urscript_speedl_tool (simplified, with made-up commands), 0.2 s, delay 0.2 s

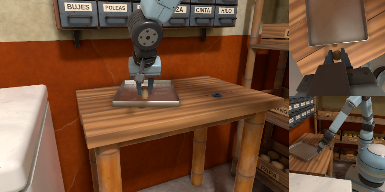R -2 185 647, -1 87 50, 100 0 3, 26. Camera 267, -1 31 95, 100 2 0

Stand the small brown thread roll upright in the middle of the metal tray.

speedl(in_tool([0.205, 0.011, 0.104, 0.00, 0.00, 0.00]), a=5)
rq_move(210)
